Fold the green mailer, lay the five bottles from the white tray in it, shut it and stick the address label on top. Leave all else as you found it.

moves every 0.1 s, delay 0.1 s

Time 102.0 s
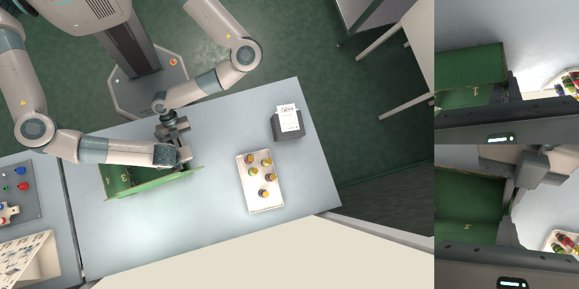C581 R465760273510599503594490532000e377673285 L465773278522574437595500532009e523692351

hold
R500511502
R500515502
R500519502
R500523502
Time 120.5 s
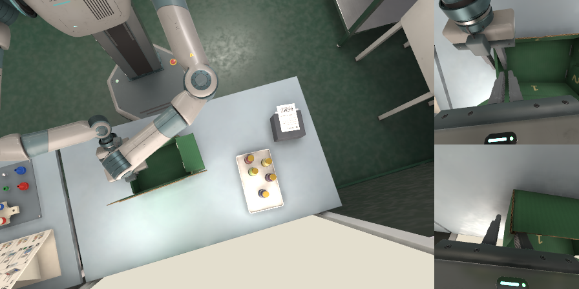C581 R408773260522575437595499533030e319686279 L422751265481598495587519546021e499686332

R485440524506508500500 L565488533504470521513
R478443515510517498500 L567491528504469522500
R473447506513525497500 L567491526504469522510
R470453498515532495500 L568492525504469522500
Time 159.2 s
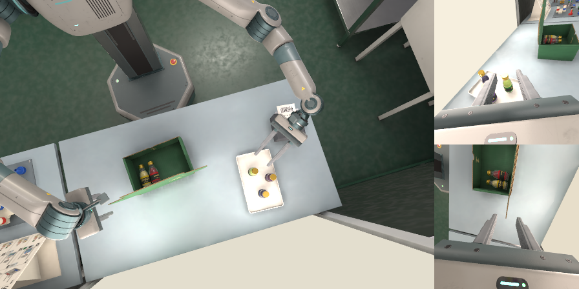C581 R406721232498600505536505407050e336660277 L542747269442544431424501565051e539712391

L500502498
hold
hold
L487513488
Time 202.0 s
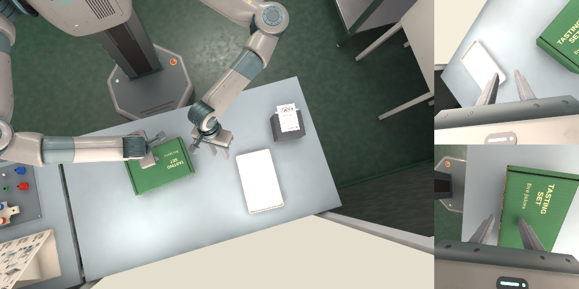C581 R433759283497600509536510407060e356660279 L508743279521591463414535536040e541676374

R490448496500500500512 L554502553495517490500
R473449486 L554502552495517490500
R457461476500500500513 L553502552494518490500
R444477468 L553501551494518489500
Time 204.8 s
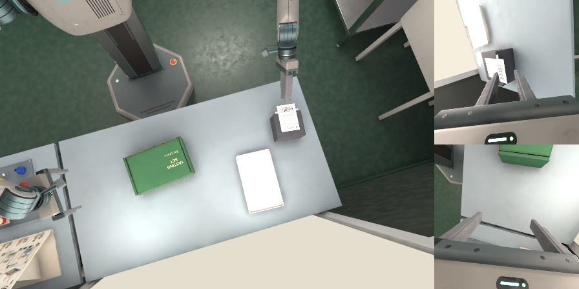C581 R367735245496599510536510407128e300650284 L572761335511565425490576564040e549672457

L501501475
L501500475499500500496
L501494482
L501489490
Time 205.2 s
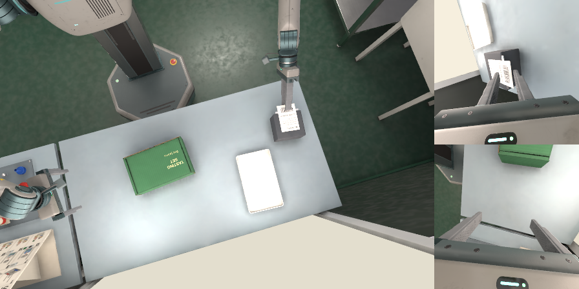C581 R368736244496599510536510407128e300650284 L572762326511564424490576564037e551675450

L500488496
hold
hold
hold
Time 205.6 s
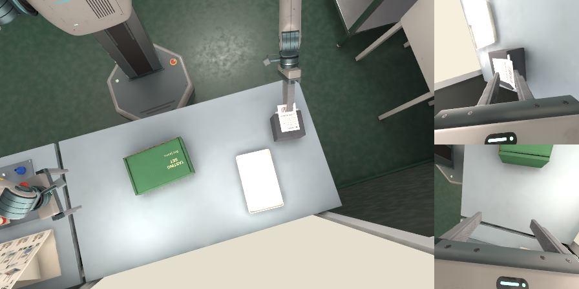C581 R367735245496599509536510407128e300650284 L573759325511564424490577563036e551674450

L498499501500500500464
L498499501
hold
hold
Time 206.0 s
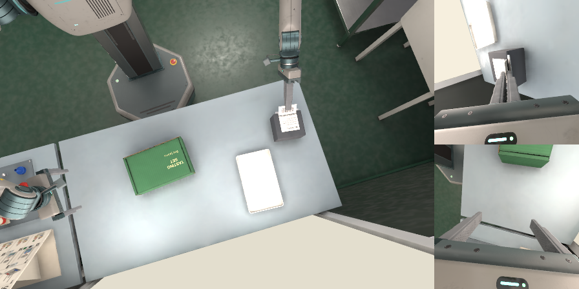C581 R367735245496599510536510407128e300650284 L573759326511564424490576564000e551674450

hold
hold
L499493499
L499484499
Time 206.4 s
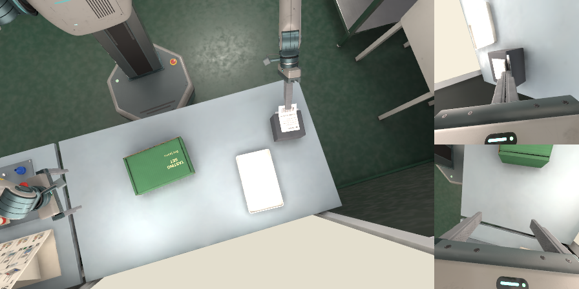C581 R368735245496599510536510407128e300650284 L573759326511565424490576564000e550674450

L499464499
L496447499
L484440495
L468446489500499500500
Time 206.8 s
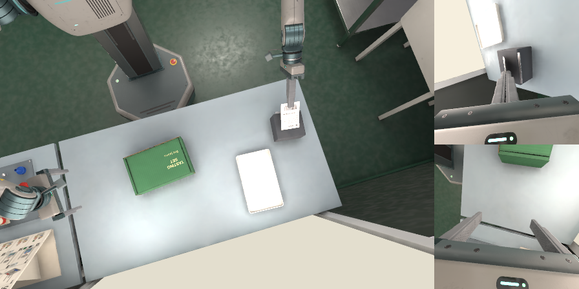C581 R367735245496599510536510407128e300650284 L571744325511564424490577564000e549671455

L453464482500498500500
L442481477500497499500
L436493474500497500500
Re503501499 L434497474499497500500e509507464
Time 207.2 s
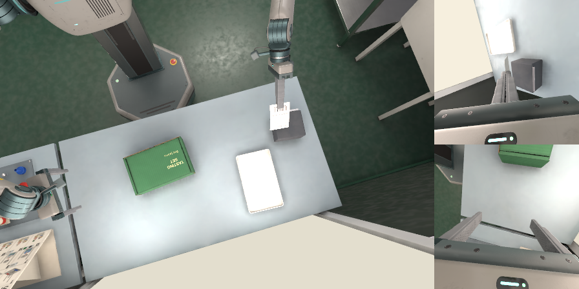C581 R367736245496599510536510407128e300650284 L553735317513565425489576564000e550672451

L434498474499497500500e509508458
L434497474e509506451
L433498474500497500500
L433498474500497500500
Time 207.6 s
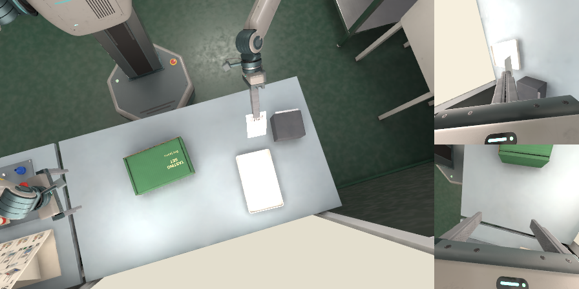C581 R367735245496599510536510407128e300650284 L530735308516564425487577563000e553674435

L433499474500497500500
L434499475500497500500
L434499475e491515421
L433499475500498500500e486512417
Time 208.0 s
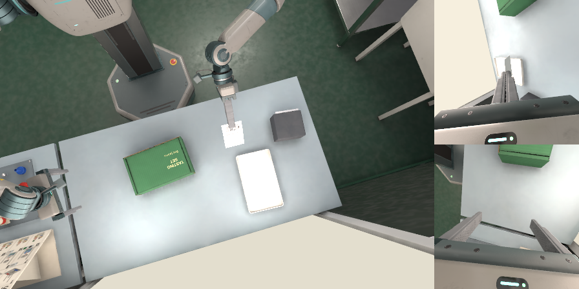C581 R367736245496599510536510407128e300650284 L507735299519565426484576563000e553679410

L433498475500498500500
L433499475500497500500
L434499475500497500500
L434499475500497500500e459514418
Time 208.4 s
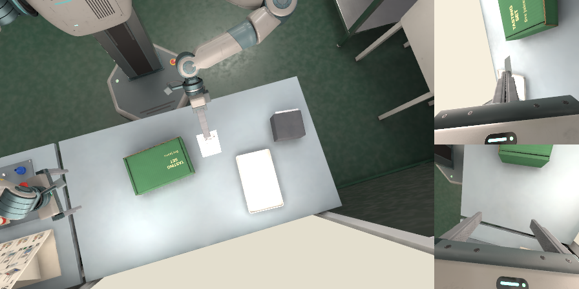C581 R367736245496599510536510407128e299650284 L484735290521565427482576562000e544684381

L434499475500497500500e454512422
L434498475499497500500e448510426
L434499475499497500500e445510432
L434499475500497500500e442507437
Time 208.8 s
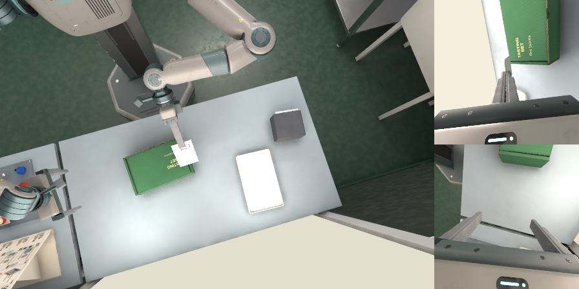C581 R367736245497599510536510407128e299650284 L461735281524564427480577561000e526688354

L434499475500497500500e438491439
L435500476e437473443
L439506478500498500500e436464449
L447513481500498500500e441466459
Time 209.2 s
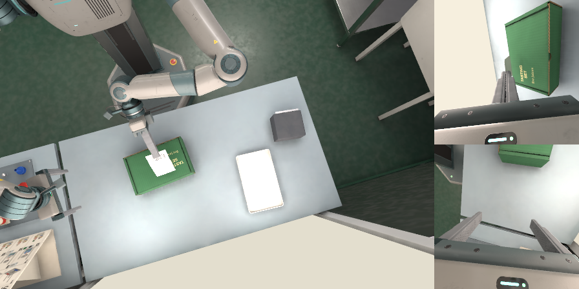C581 R367736244497599510536510407128e299650284 L438736272526564428478576561000e503682334

L466512488e458475474
L484507495
hold
hold
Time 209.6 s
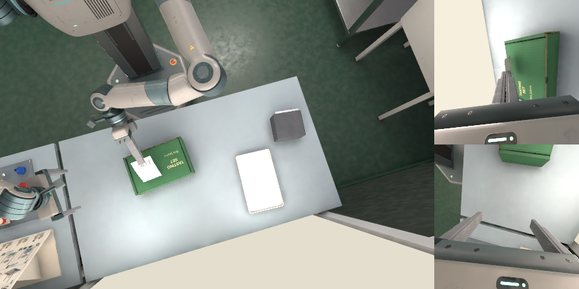C581 R367736244497599510536510407128e299650284 L429739269527564429477577560000e492676327

hold
hold
hold
L501499502
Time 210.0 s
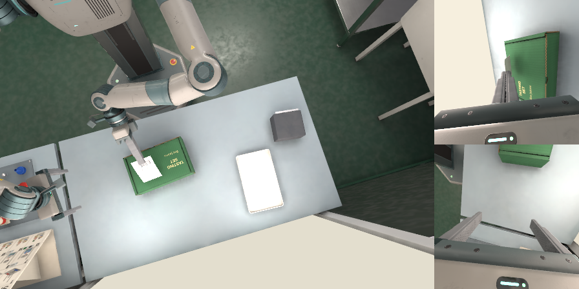C581 R367736244497599510536510407128e299650284 L429739269527565429477576560000e493675327

L502499503
hold
L502499502
hold
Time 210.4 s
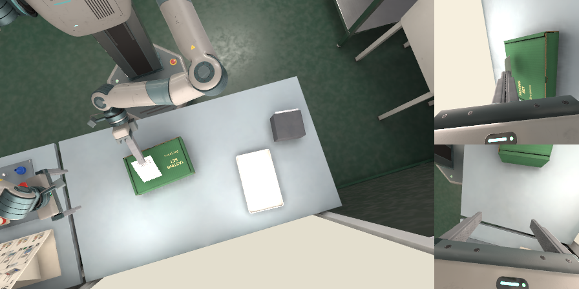C581 R367736245497599510536510407128e299650284 L430739269527565429477576560000e493676327

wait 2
L500505501
L500511501
L500515502
L500516502
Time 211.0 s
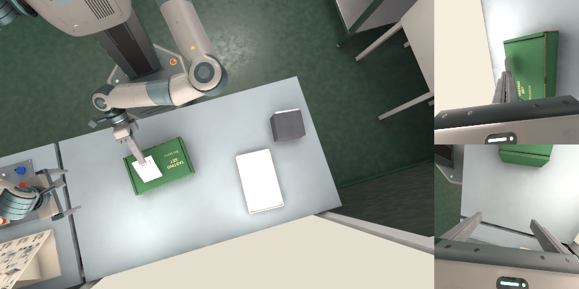C581 R367736245497599510536510407128e299650284 L429742269527565429477576560000e493678327

L499517506
L497519510
L496520512
L496522511e493509498
